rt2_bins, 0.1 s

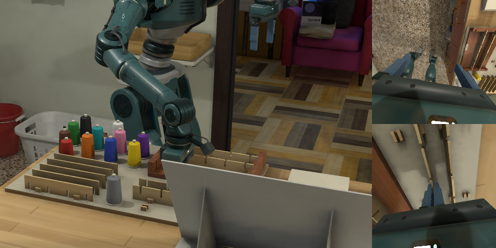R 427 -592 43, 0 0 -100, 21 -98 0, 3. L 410 -75 323, 0 0 -100, 0 -100 0, 110. Base. Camera 1154 -1819 772, -47 81 -36, 86 51 3

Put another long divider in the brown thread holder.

0 128 128 131 128 128 128 254 128 128 128 128 128 128 0 128 128 128
